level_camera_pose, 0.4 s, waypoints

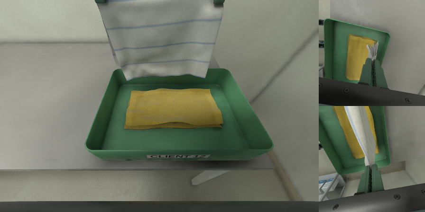R 123 50 332, 10 100 0, 0 0 100, 4. L -122 49 332, 1 100 0, 0 0 100, 5. Base. Head 0 52. Camera 372, 0 78 62, 100 0 0
R531512333510600500500500600004 L470512333501600500500500600005 B500500500 E500500

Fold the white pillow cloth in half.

R531513333510600500500500600002 L469512333501600500500500600004 B501470500
